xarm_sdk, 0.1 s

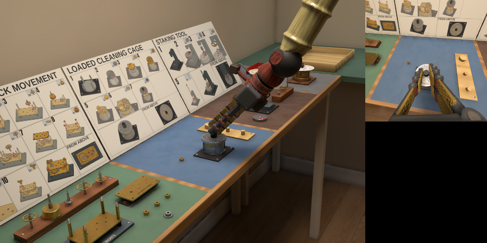R 691 148 82, 68 -5 -73, -7 -100 0, 17. Base. Camera 368 1272 562, 33 -87 -37, -94 -33 -5
arm.set_servo_cartesian([690.7, 148.4, 82.3, -179.9, -43.2, -4.2])
arm.set_gripper_position(107)
base.move(0.0, 0.0, 0.0)

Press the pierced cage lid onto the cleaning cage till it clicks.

arm.set_servo_cartesian([690.3, 148.5, 81.6, -179.8, -43.2, -4.3])
arm.set_gripper_position(59)
